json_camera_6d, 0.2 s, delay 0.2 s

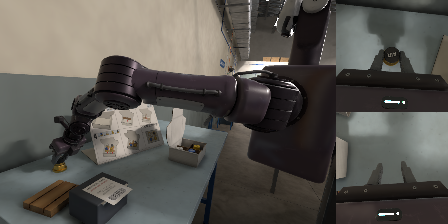R 254 76 1134, -53 80 28, 28 -15 95, 42. L -433 188 685, -59 71 39, 42 -13 90, 35. Base. Camera 391, 8 -98 -18
{"right": {"position": [0.254, 0.076, 1.134], "rotation": [-0.801, -0.582, 0.143, 0.277, -0.148, 0.949], "gripper": 0.042}, "left": {"position": [-0.433, 0.188, 0.685], "rotation": [-0.685, -0.695, 0.219, 0.423, -0.134, 0.896], "gripper": 0.035}, "base": [0.000, 0.000, 0.000]}

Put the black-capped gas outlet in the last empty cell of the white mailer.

{"right": {"position": [0.254, 0.076, 1.134], "rotation": [-0.801, -0.582, 0.143, 0.277, -0.149, 0.949], "gripper": 0.042}, "left": {"position": [-0.433, 0.188, 0.683], "rotation": [-0.686, -0.694, 0.219, 0.421, -0.133, 0.897], "gripper": 0.000}, "base": [0.000, 0.000, 0.000]}
